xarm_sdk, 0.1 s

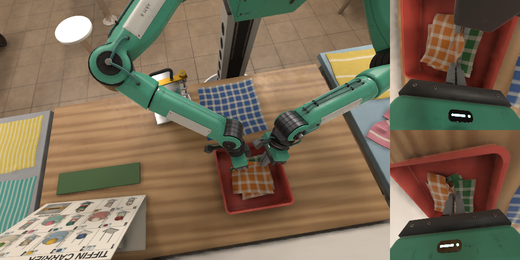R 621 -178 58, 34 22 -91, -94 2 -35, 5. L 623 -89 54, 34 -23 -91, -94 1 -35, 2. Base. Camera 717 -327 763, -36 -1 -93, 15 99 -6
right.set_servo_cartesian([620.9, -178.2, 58.4, -159.2, 12.5, -86.5])
right.set_gripper_position(39)
left.set_servo_cartesian([623.0, -88.5, 54.0, -159.3, -12.1, -95.2])
left.set_gripper_position(19)
base.move(0.0, 0.0, 0.0)

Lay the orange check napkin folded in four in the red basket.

right.set_servo_cartesian([619.4, -178.6, 57.0, -159.2, 12.4, -86.5])
right.set_gripper_position(32)
left.set_servo_cartesian([622.1, -88.8, 53.3, -159.3, -12.1, -95.2])
left.set_gripper_position(0)
